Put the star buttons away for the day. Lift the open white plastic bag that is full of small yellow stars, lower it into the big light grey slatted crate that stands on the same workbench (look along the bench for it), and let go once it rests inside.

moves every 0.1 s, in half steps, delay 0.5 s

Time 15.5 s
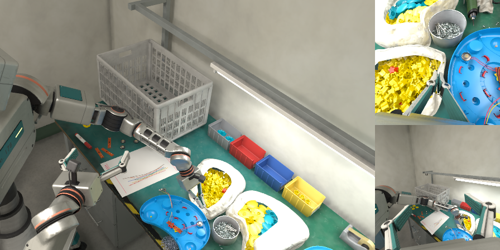C541 R455684430520513597597480483144e406742329 L546828499544586475422522441001e443757553

hold
hold
hold
hold
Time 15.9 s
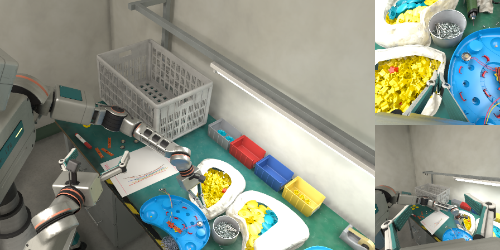C541 R455684430520513597597480483144e406742329 L546828499544586475422522441001e443757553

hold
hold
hold
hold
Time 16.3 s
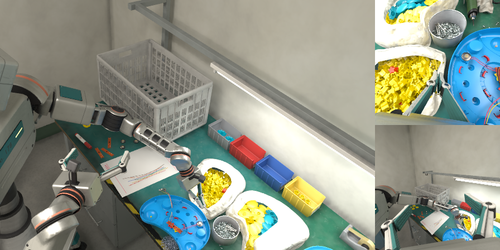C541 R455684430520513597597480483144e406742329 L546828499544586475422522441001e443757553

hold
hold
hold
hold
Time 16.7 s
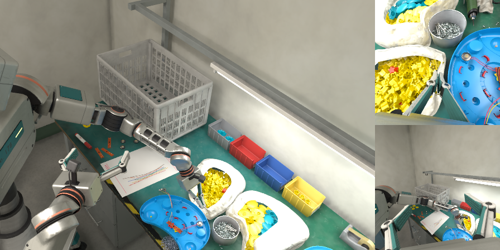C541 R455684430520513597597480483144e406742329 L546828499544586475422522441001e443757553

hold
hold
hold
hold
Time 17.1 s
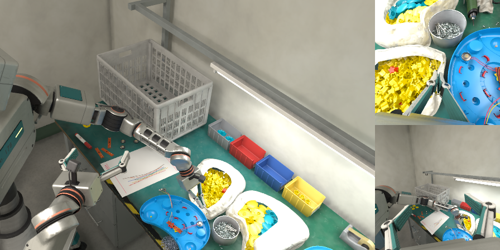C541 R455684430520513597597480483144e406742329 L546828499544586475422522441001e443757553

hold
hold
hold
hold
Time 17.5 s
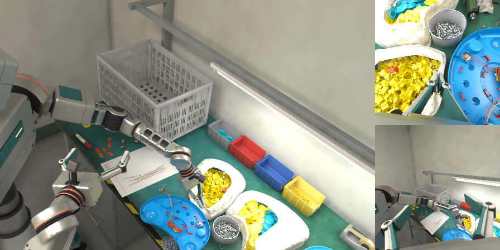C541 R455684430520513597597480483144e406742329 L546828499544586475422522441001e443757553

hold
hold
hold
hold
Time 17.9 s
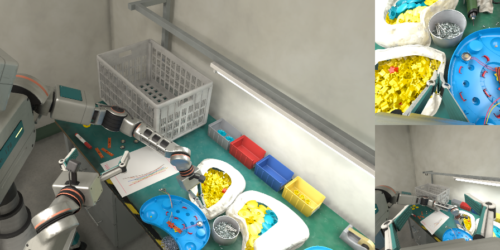C541 R455684430520513597597480483144e406742329 L546828499544586475422522441001e443757553

hold
hold
hold
hold
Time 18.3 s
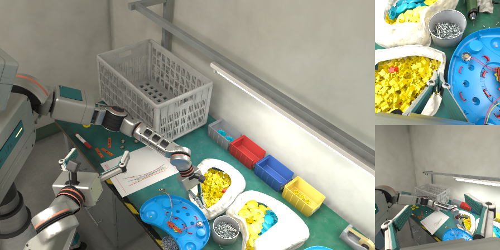C541 R455684430520513597597480483144e406742329 L546828499544586475422522441001e443757553

hold
hold
hold
hold
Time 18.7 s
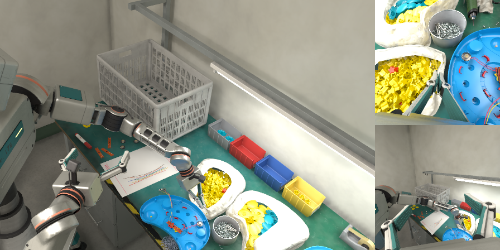C541 R455684430520513597597480483144e406742329 L546828499544586475422522441001e443757553

hold
hold
hold
hold
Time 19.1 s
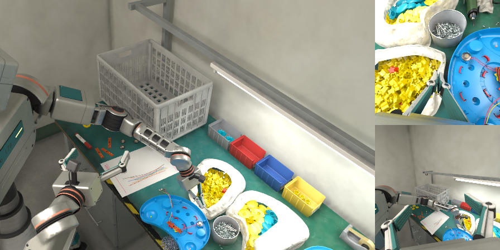C541 R455684430520513597597480483144e406742329 L546828499544586475422522441001e443757553

hold
hold
hold
hold
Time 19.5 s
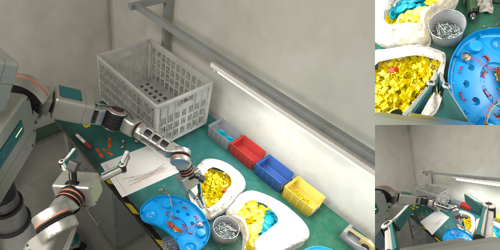C541 R455684430520513597597480483144e406742329 L546828499544586475422522441001e443757553

hold
hold
hold
hold
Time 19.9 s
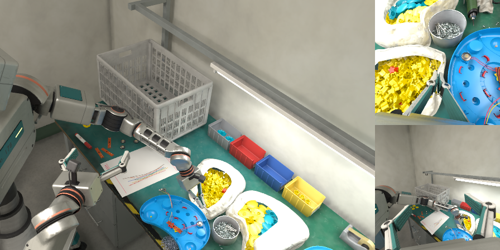C541 R455684430520513597597480483144e406742329 L546828499544586475422522441001e443757553

hold
hold
hold
hold
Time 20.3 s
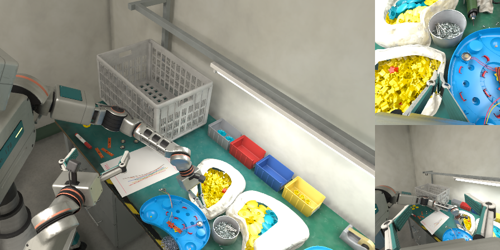C541 R455684430520513597597480483144e406742329 L546828499544586475422522441001e443757553

hold
hold
hold
hold
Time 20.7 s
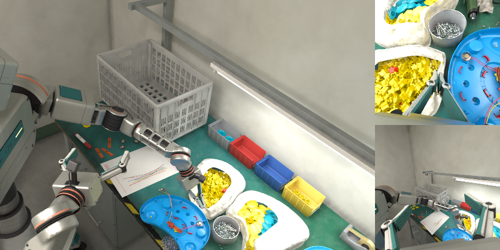C541 R455684430520513597597480483144e406742329 L546828499544586475422522441001e443757553

hold
L500502500500500500512
hold
hold
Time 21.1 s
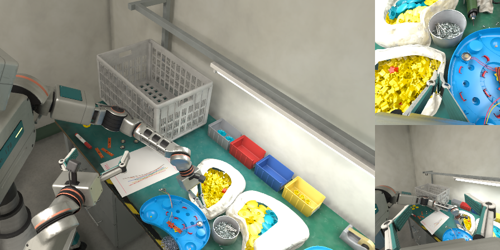C541 R455684430520513597597480483144e406742329 L546828499544586475422522441001e443757553

hold
L500502500500500500494
L500502500500500500494
L502502501500500500494
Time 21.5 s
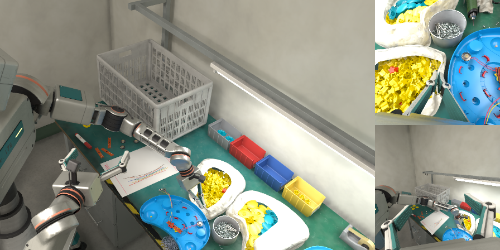C541 R455684430520513597597480483144e406742329 L546828499544586475422522441010e443757553

L502502501500500500495
hold
L500500500
hold
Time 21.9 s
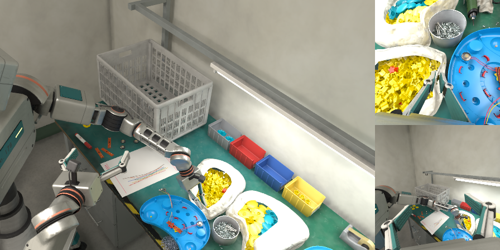C541 R455684430520513597597480483144e406742329 L546828499544586475422522441011e443757554

hold
hold
hold
hold
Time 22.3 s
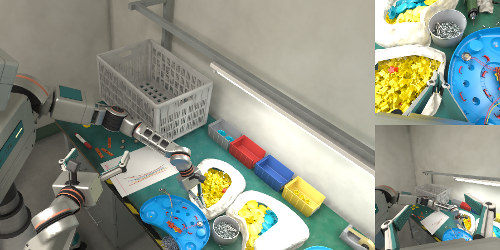C541 R455684430520513597597480483144e406742329 L546828499544586475422522441000e443757553

L501492503503500499500
L504480506505502497500
L507460511509504497500
L510446514512506496500
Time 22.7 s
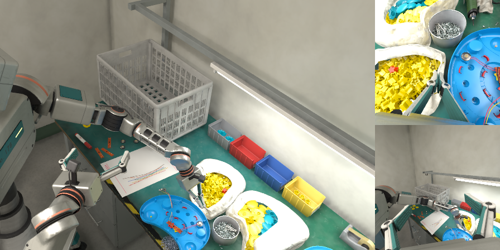C541 R455684430520513597597480483144e406742329 L546828499544586475422522441000e443757554

L511430516515506494500
L512420521516506495500
L513412523518508495500
L513410525518508495500
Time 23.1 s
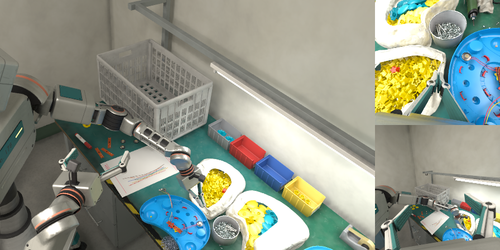C541 R455684430520513597597480483144e406742329 L546826500544586476422524442000e443756554

L513410523516508495500
L515410526514508496500
L517410526514506496500
L516410528511506497500
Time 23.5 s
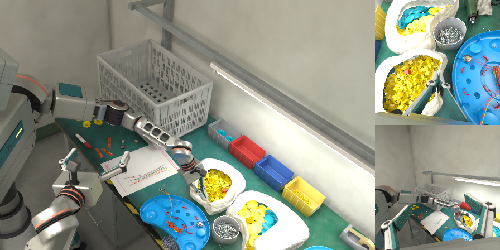C541 R455684430520513597597480483144e406742329 L548816502546587481421530446000e444751556

L516412528511506497500
L516410528509506497500
L516410528509506499500
L516410528507506498500
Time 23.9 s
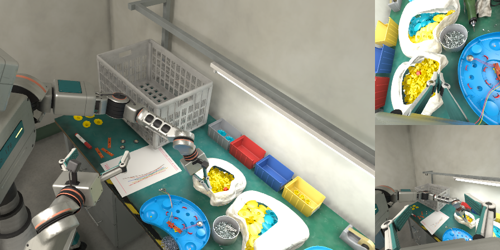C541 R455684430520513597597480483144e406742329 L549804506548587486420536452000e446743559

L515412530507504498500
L515412532507504498500
L515412532
L513412532504504499500
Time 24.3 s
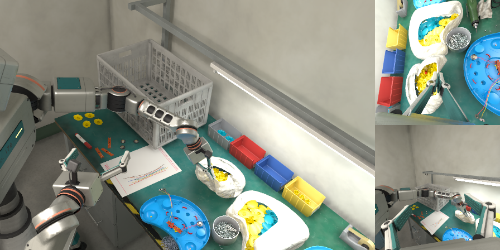C541 R456684430520513597597480483144e406742329 L553789511549587490419541457000e447734559

L508412532504504499500
L504412533504504499500
L500410534504502499500
L493412535504502499500
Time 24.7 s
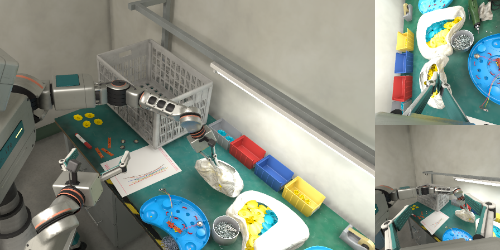C541 R456684430520513597597480483144e406742329 L555778515549587492419543460000e448727559

L487412534504500499500
L479412531
L475418530
L476424528503500499500
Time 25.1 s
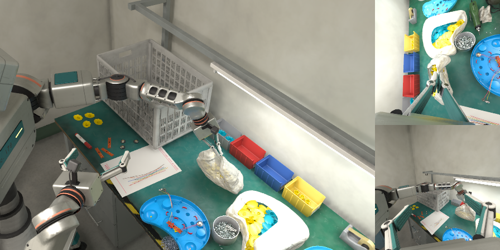C541 R456684430520513597597480483144e406742329 L556764520549587492418544463000e448719559

L480438523502500501500
L483454520e494482513
L490470511502500501500
L494484506
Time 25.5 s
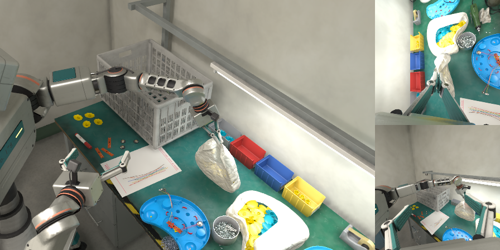C541 R456684430520513597597481483144e406742329 L555750525550586494418545464000e446712561

hold
hold
hold
hold
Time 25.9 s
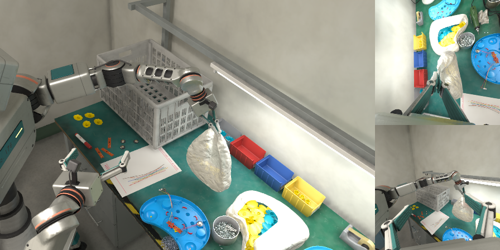C541 R456684430520513597597480483144e406742329 L552741529550587495418545465000e445706565

hold
hold
hold
hold
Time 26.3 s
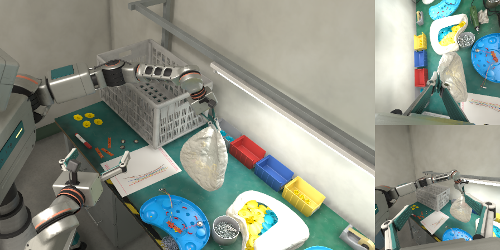C541 R456684430520513597597481483144e406742329 L551740530550587495418545465000e444706565

hold
hold
hold
hold
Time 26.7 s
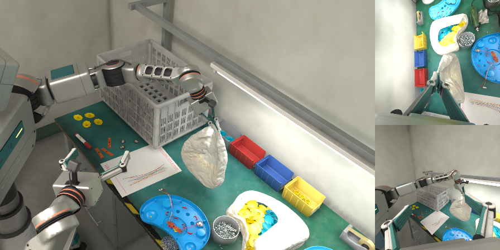C541 R456684430520513597597480483144e406742329 L551740530550587495418545465000e444706565

hold
hold
hold
hold
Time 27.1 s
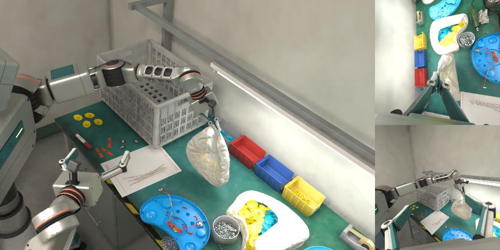C541 R456684430520513597597480483144e406742329 L551740530550587495418545465000e444706565

hold
hold
hold
hold
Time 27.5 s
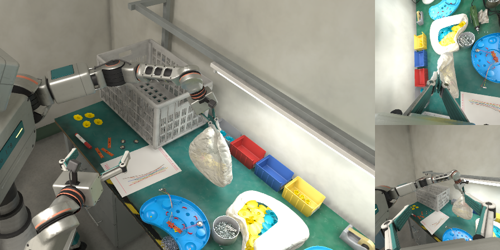C541 R456684430520513597597481483144e406742329 L551740530550587495418545465000e444706565

hold
hold
hold
hold
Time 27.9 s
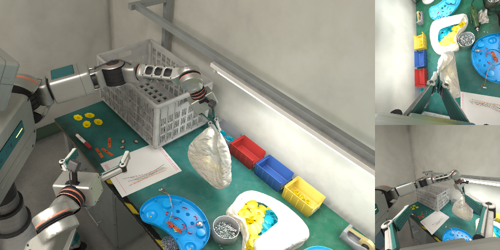C541 R456684430520513597597481483144e406742329 L551740530550587495418545465000e444706565

hold
hold
hold
hold
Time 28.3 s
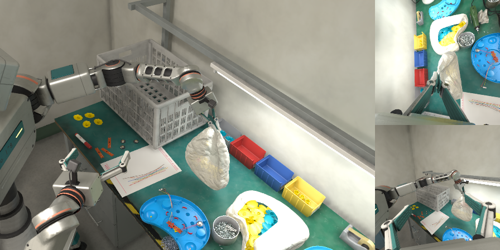C541 R456684430520513597597481483144e406742329 L551740530550587495418545465000e444706565

hold
hold
hold
hold
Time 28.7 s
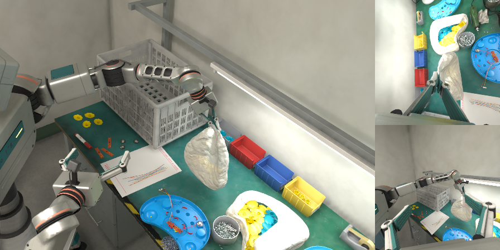C541 R456684430520513597597480483144e406742329 L551740530550587495418545465000e444706565

hold
hold
hold
hold
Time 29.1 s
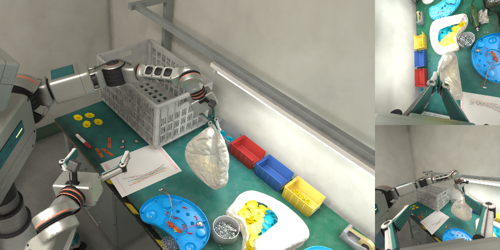C541 R456684430520513597597481483144e406742329 L551740530550587495418545465000e444706565

hold
L496486505501500498500
L492470510
L489446522502500494500
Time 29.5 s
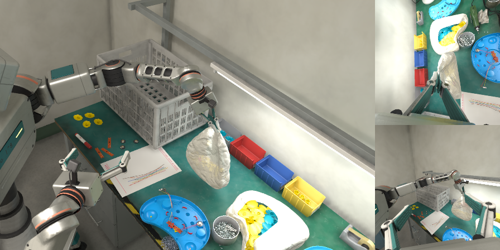C541 R456684430520513597597481483144e406742329 L551740530550587495418545465000e444706565

L484422530502500492500
L478398541501502490500
L472380548502502488500
L470368553502502486500
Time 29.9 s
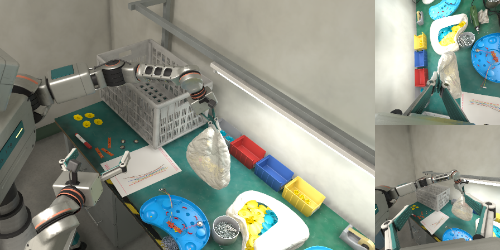C541 R456684430520513597597481483144e406742329 L551739530550586495418546465000e444706565

L467360555504502487500
L466358558504502487500
L465358560504502487500
L461364567504500487500
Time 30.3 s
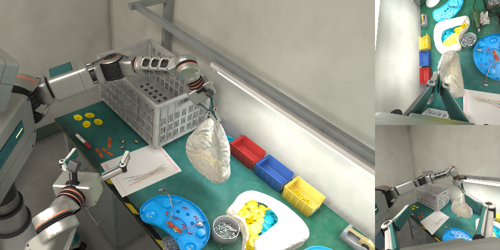C541 R456684430520513597597481483144e406742329 L549728534553584496420549466000e442702569

L457370574504500489500
L449380584505498491500
L442392594506498494500
L434408605508498494500
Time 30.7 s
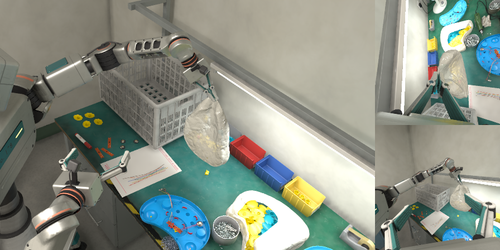C541 R456684430520513597597480483144e406742329 L544707543560580496423555467000e437693575

L426424615508496496500
L420444621508494501500
L416460626508494502500
L414476626509492505500
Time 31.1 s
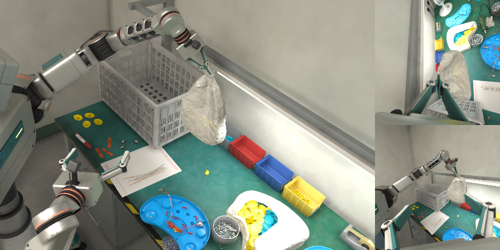C541 R456684430520513597597481483144e406742329 L538687554564577498427560468000e430684579

L414486627508492507500
L413494629508492507500
L411498629508492509500
L411498629508492509500
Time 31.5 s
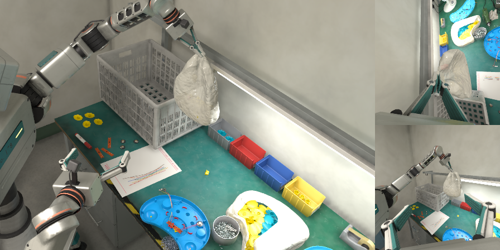C541 R456684430520513597597480483144e406742329 L527676572566575502429563469000e422679588

L411498629510492509500
L411498629510492509500
L411498629510492508500
L411498629508492507500
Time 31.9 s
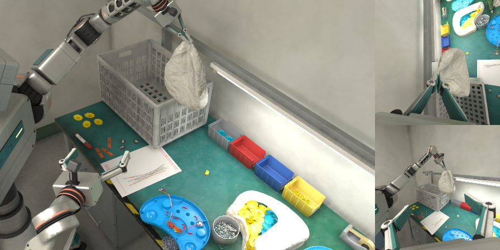C541 R456684430520513597597481483144e406742329 L514674592563577508428562469000e412679598

L411498629508492507500
L411502629510490509500
L412508627510490509500
L416526622510490508500
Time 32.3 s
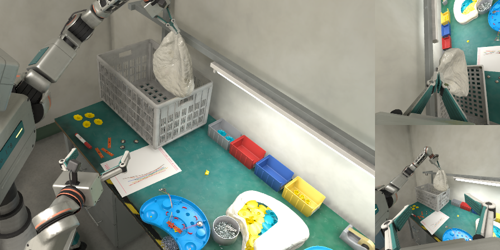C541 R456684430520513597597481483144e406742329 L501674612560579514427561469000e402680607

L420548617511490506500
L431578601511492504500
L445604585512492502500
L462626559511494499500
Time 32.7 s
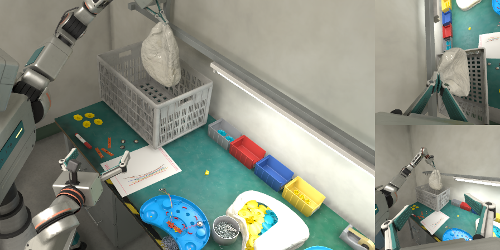C541 R456684430520513597597480483144e406742329 L490674630557580519426560469000e393682613

L477640539509494497500
L491646528508496496500
L500646525508496496500
L512636529
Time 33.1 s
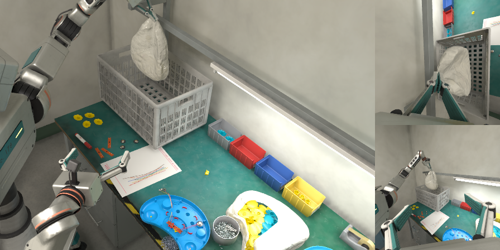C541 R455684430520513597597480483144e406742329 L477680648554581526426559468000e385688620

L519626532505498497500
L529614535505498497500
L534606538
L541598543503498497500
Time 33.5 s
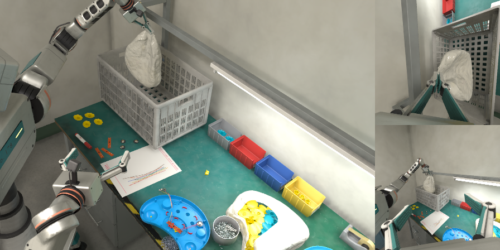C541 R455684430520513597597480483144e406742329 L473701656553578532428562469000e377707628

L548594547
L551590550
L553590551503500497500
L555588552504500495500
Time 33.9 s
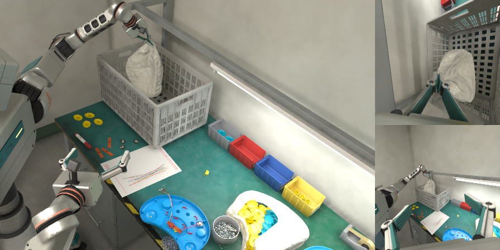C541 R455684430520513597597480483144e406742329 L476723662554577535429564470000e372720630

L553588551
L546592545501500498500
L536592533499500502500
L511588506494502504500
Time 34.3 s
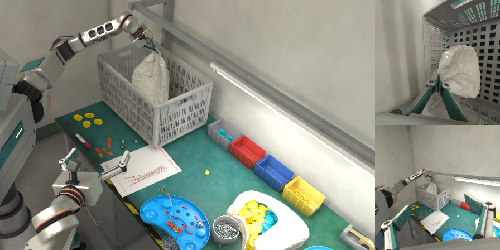C541 R455684430520513597597480483144e406742329 L483738669554576536430564469000e372723631

L485580480491504510500
L465572459487506513500
L452564446484506516500
L448560441484506518500
